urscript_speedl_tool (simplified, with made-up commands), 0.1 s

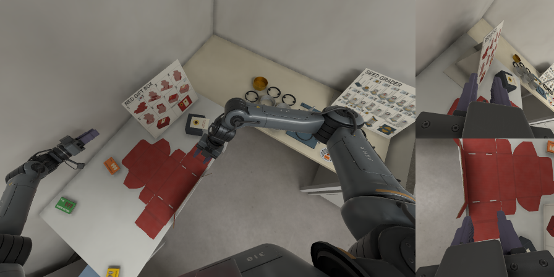R -31 671 172, -42 88 -24, -83 -26 49, 40. L -537 673 291, 53 30 79, 81 -48 -35, 25. Base. Camera 965, 0 93 36, 100 0 0

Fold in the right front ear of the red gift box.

right: speedl(in_tool([0.000, 0.000, 0.000, 0.00, 0.00, 0.00]), a=5)
right: rq_move(146)
left: speedl(in_tool([0.000, 0.000, 0.000, 0.00, 0.00, 0.00]), a=5)
left: rq_move(188)
set_base([0.064, -0.099, 0.43])
